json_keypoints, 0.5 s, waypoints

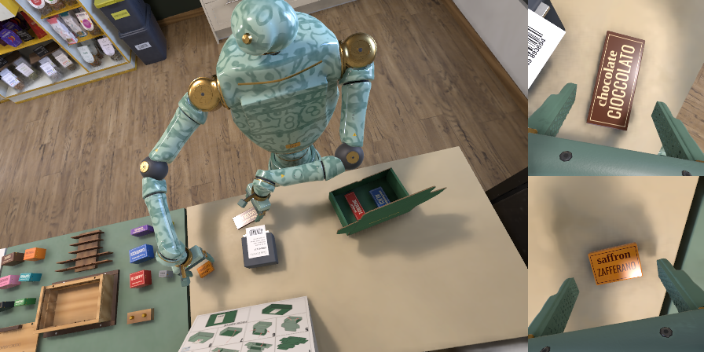R 521 -456 48, 16 7 -99, 38 -92 0, 88. L 344 -216 61, 13 -44 -89, -95 -30 1, 85. Base. Camera 680 -35 1061, -42 -10 -90, 17 97 -19
{"right": {"points": [502.0, -463.8, 166.2, 500.1, -405.8, 48.1, 541.3, -505.4, 47.7]}, "left": {"points": [328.5, -163.1, 168.0, 294.2, -231.7, 61.9, 394.0, -200.6, 61.0]}, "base": [0.0, 0.0, 0.000]}

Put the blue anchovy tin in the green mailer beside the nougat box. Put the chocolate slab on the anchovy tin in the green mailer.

{"right": {"points": [511.0, -459.2, 132.3, 509.5, -401.6, 14.1, 550.6, -501.2, 14.1]}, "left": {"points": [334.7, -199.6, 127.8, 300.7, -268.5, 21.9, 400.4, -237.3, 21.2]}}
